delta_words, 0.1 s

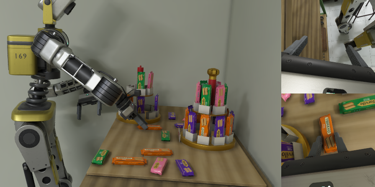R 35 414 1288, 71 71 0, 0 0 -100, 36. L -247 434 1479, 7 78 -62, -89 32 31, 110. Base. Camera 1292, 1 20 98, 100 -4 0

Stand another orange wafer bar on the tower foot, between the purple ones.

R right 0 close 3 B500500500
